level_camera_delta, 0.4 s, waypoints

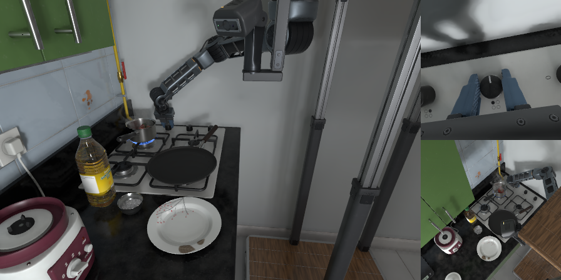R -242 533 1230, 5 87 48, 99 1 -12, 35. Camera 1424, -1 46 89, 100 2 0

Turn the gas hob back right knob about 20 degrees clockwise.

R499500500500514500491
